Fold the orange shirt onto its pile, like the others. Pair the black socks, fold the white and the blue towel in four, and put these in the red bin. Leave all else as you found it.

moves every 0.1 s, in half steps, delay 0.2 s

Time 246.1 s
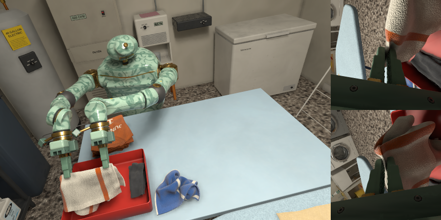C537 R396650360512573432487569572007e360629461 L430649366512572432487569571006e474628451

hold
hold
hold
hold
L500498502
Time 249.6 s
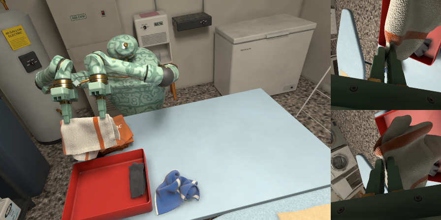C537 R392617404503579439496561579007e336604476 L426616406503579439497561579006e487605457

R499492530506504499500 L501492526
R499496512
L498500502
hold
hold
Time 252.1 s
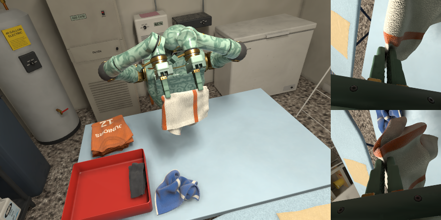C537 R496615422514582445479557580007e427601472 L529614431514582445480557579006e580602491

hold
hold
hold
hold
hold
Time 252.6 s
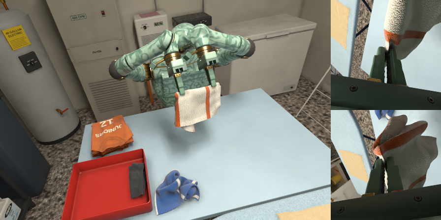C537 R503615424516582445478557579007e432601472 L536614433515582445478557579006e585602494

hold
hold
hold
hold
hold
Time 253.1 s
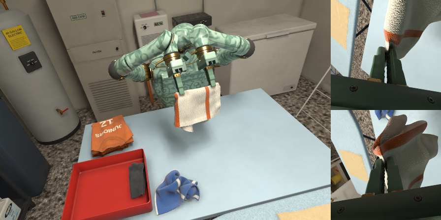C537 R503615424516582445478557579007e432601472 L536614433515582445478557579006e585601494

hold
hold
hold
hold
hold
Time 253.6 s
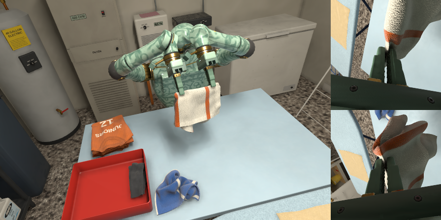C537 R503615424516582445478557579007e432601472 L536614433515582445478557579006e585601494

hold
hold
hold
hold
hold
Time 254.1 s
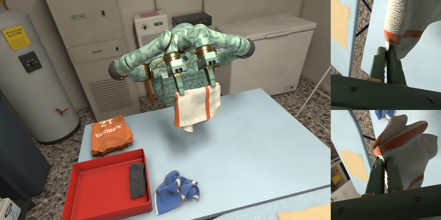C537 R503615424516582445478557579007e432601472 L536614433515582445478557579006e585601494

R507498505 L500486502498500500500
R513498509498500502500 L502472504496500502500
R517496512498502504500 L505458506496502502500
R522496514 L505452506496502502500
R524496514498500502500 L505450506
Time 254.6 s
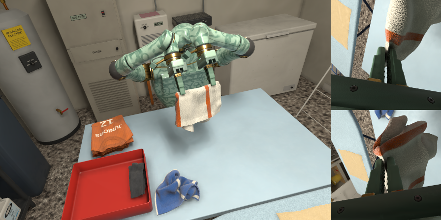C537 R505615425515582445478557579007e434600472 L537611433514581444478558578006e585599495

R523498512498500502500 L505448506496500502500
R521496512498500504500 L505450506496500502500
R521496512 L504454504494500503500
R515496510498500502500 L502466504
R509498507500502502533 L502478502496502502500
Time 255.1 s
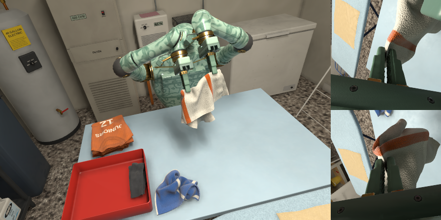C537 R511614428512582444477557579007e440597473 L538598434512580441478560577006e582594498

R504500504500502502500 L500488502
R502500502 L500496502498500500500
hold
R496498502
R488500505504500500500 L500496502
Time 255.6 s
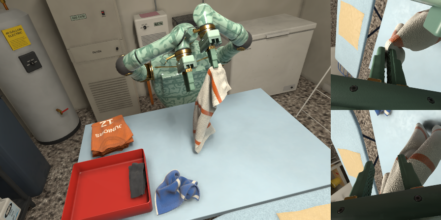C537 R513614429510582444477557579040e441596473 L538594435511579439477561576006e582593499

R477502506510500501504 L502494502498498502500
R455506509512502501500 L500492502498496504500
R435510513512502501500 L500492502
R415512517512502501500 L500490502500496502500
R407512518512502501503 L500488502500496502500
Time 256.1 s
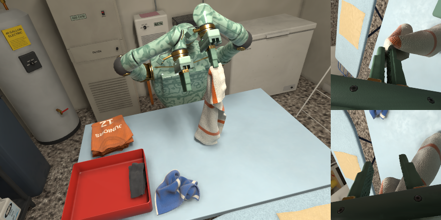C537 R506615430509586449478552583044e434597474 L539593435511579439475561575006e582592499

R403514518512502503500 L502488504
R403516518512502503500 L502488504498498502500
R406516520512502503500 L504488502498496502500
R411512517512502501503 L502488502500496502500
R425510516512504501500 L502490502500496502500
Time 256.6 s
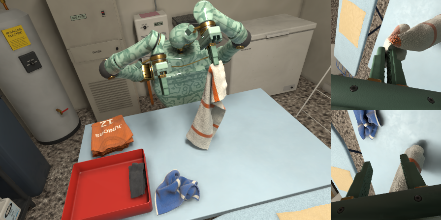C537 R482619434508591458479542588047e414602479 L539591435511579439472561574006e581591500

R443508512512504503500 L500492502
R471504507 L502496502498498502500
hold
R500498502500500500500
R500498502
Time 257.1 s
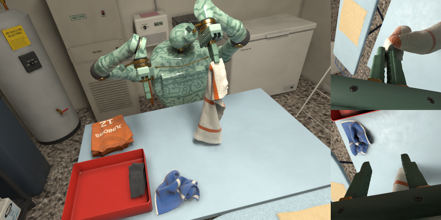C537 R467622437506594466480534592050e405604483 L540589435511578439469561573006e581590501

hold
hold
hold
hold
hold
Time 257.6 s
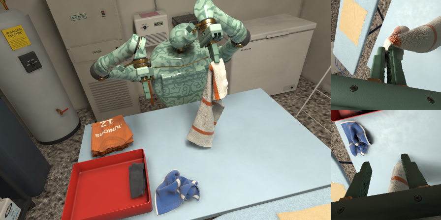C537 R467622437506594466480534592050e405604483 L540589435511578439469561573006e581590501

hold
hold
hold
hold
hold
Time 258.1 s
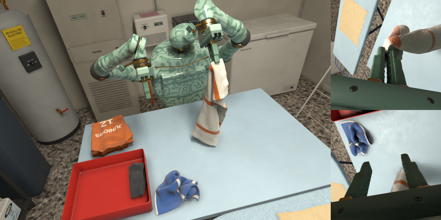C537 R467622437506594466480534592050e405604483 L540589435511578439469561573006e581590501

hold
hold
hold
hold
hold
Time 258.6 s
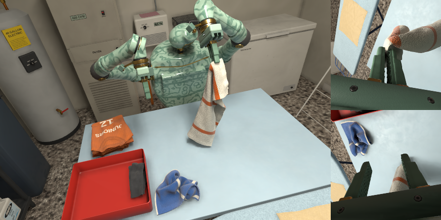C537 R467622437506594466480534592050e405604483 L540589435511578439469561573006e581590501

hold
hold
hold
hold
hold
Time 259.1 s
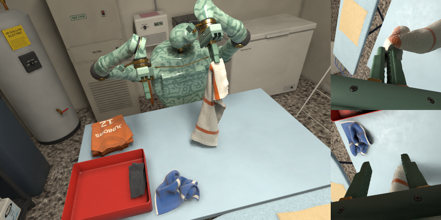C537 R467622437506594466480534592050e405604483 L540589435511578439469561573006e581590501

hold
hold
hold
hold
hold
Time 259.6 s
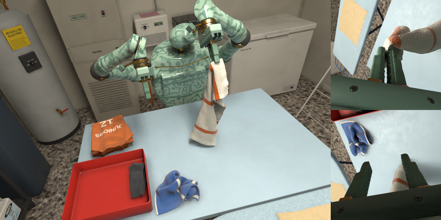C537 R467622437506594466480534592050e405604483 L540589435511578439469561573006e581590501

hold
hold
hold
hold
hold
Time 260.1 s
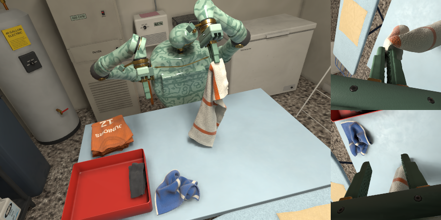C537 R467622437506594466480534592050e405604483 L540589435511578439469561573006e581590501

hold
hold
hold
hold
hold
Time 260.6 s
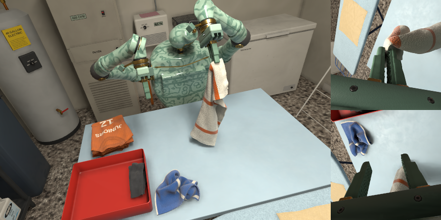C537 R467622437506594466480534592050e405604483 L540589435511578439469561573006e581590501

hold
hold
hold
hold
hold
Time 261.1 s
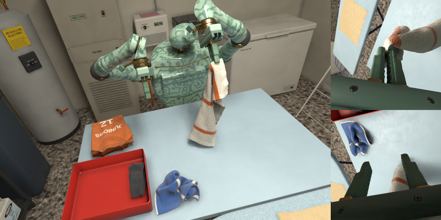C537 R467622437506594466480534592050e405604483 L540589435511578439469561573006e581590501

hold
hold
hold
hold
hold
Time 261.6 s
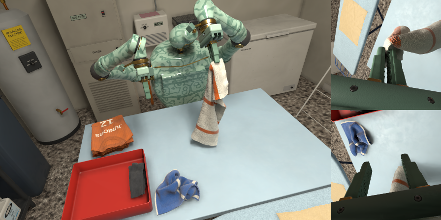C537 R467622437506594466480534592050e405604483 L540589435511578439469561573006e581590501

hold
hold
hold
hold
hold
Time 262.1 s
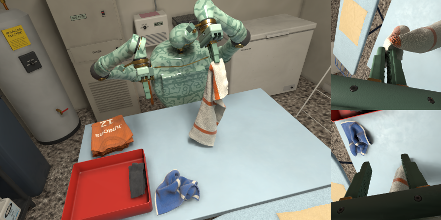C537 R467622437506594466480534592050e405604483 L540589435511578439469561573006e581590501

hold
hold
hold
hold
hold
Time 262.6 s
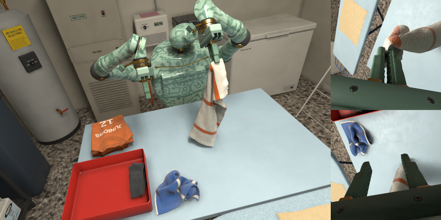C537 R467622437506594466480534592050e405604483 L540589435511578439469561573006e581590501

hold
hold
hold
hold
hold
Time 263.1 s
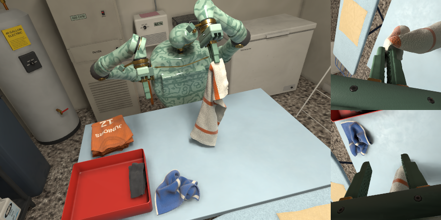C537 R467622437506594466480534592050e405604483 L540589435511578439469561573006e581590501

hold
hold
hold
hold
hold
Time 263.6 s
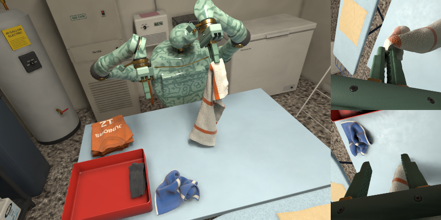C537 R467622437506594466480534592050e405604483 L540589435511578439469561573006e581590501

hold
hold
hold
hold
hold
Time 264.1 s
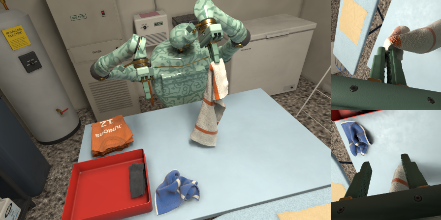C537 R467622437506594466480534592050e405604483 L540589435511578439469561573006e581590501

hold
hold
hold
hold
hold
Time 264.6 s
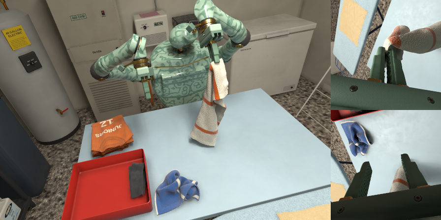C537 R467622437506594466480534592050e405604483 L540589435511578439469561573006e581590501

hold
hold
hold
hold
hold
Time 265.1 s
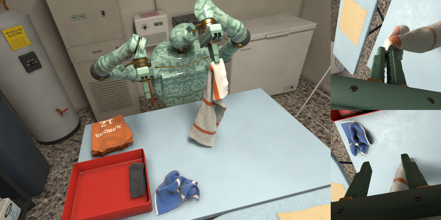C537 R467622437506594466480534592050e405604483 L540589435511578439469561573006e581590501

hold
hold
hold
hold
hold
hold
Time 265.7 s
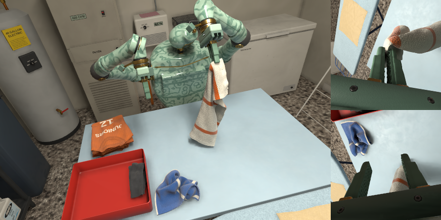C537 R467622437506594466480534592050e405604483 L540589435511578439469561573006e581590501

hold
hold
hold
hold
hold
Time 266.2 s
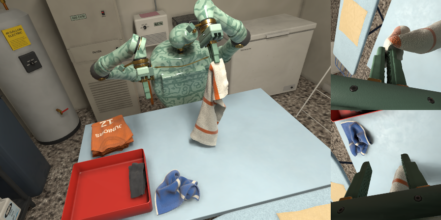C537 R467622437506594466480534592050e405604483 L540589435511578439469561573006e581590501

hold
hold
hold
hold
hold
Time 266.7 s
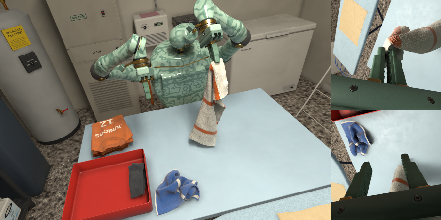C537 R467622437506594466480534592050e405604483 L540589435511578439469561573006e581590501

hold
hold
hold
hold
hold
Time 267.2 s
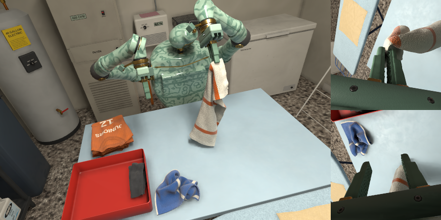C537 R467622437506594466480534592050e405604483 L540589435511578439469561573006e581590501

hold
hold
hold
hold
hold
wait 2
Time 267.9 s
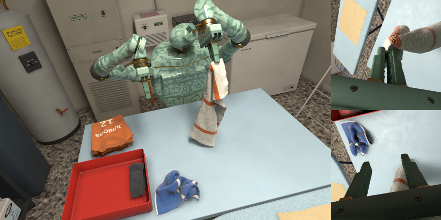C537 R467622437506594466480534592050e405604483 L540589435511578439469561573006e581590501

hold
hold
hold
hold
hold
